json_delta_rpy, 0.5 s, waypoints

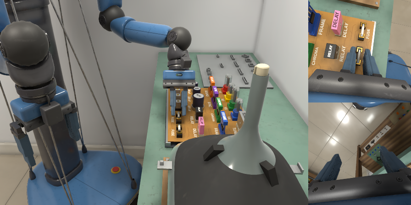R 357 -301 862, 0 0 -100, 14 99 0, 94. L 473 48 797, 29 -50 -81, -87 -50 0, 21. Base. Camera 782 -547 1221, -48 72 -51, 84 55 -2

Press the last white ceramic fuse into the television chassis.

{"right": {"position": {"x": 0.0, "y": 0.1, "z": 0.0}, "rotation": {"roll": -0.2, "pitch": -0.3, "yaw": 0.3}}, "left": {"position": {"x": -2.6, "y": 4.7, "z": 16.6}, "rotation": {"roll": -0.3, "pitch": 0.3, "yaw": -0.7}}, "base": {"forward": -0.4, "left": -0.6, "turn_left": 0.0}}
